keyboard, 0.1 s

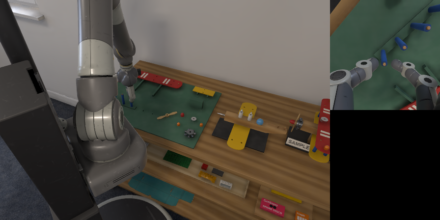R -192 788 982, -2 100 6, -32 -7 95, 24, tips 0 -25 176, 30 124 157, 0 23 178, -30 125 157. Base. Camera 1636, -1 67 74, 100 2 0

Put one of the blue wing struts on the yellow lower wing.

> f8
